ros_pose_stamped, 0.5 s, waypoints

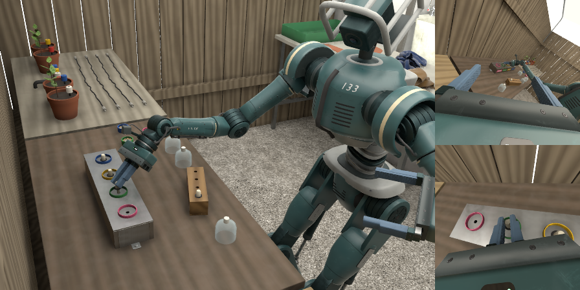R 730 -161 104, 74 30 -60, 37 -93 0, 12. L 368 434 359, 63 -78 -7, -72 -61 32, 110. Base. Camera 925 881 825, -39 -78 -50, -90 42 4
right_pose: {position: {x: 0.7301, y: -0.1609, z: 0.1043}, orientation: {x: -0.878, y: -0.170, z: -0.439, w: 0.086}}
right_gripper: {position: 0.0125}
left_pose: {position: {x: 0.3678, y: 0.4344, z: 0.3591}, orientation: {x: 0.702, y: -0.206, z: 0.560, w: 0.389}}
left_gripper: {position: 0.1100}
base: {forward: 0.0000, left: 0.0000, turn_left: 0.000}

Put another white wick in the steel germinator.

right_pose: {position: {x: 0.7301, y: -0.1609, z: 0.0863}, orientation: {x: -0.878, y: -0.169, z: -0.438, w: 0.088}}
right_gripper: {position: 0.0084}
left_pose: {position: {x: 0.3678, y: 0.4344, z: 0.3588}, orientation: {x: 0.702, y: -0.205, z: 0.560, w: 0.389}}
base: {forward: 0.0000, left: -0.0001, turn_left: 0.000}
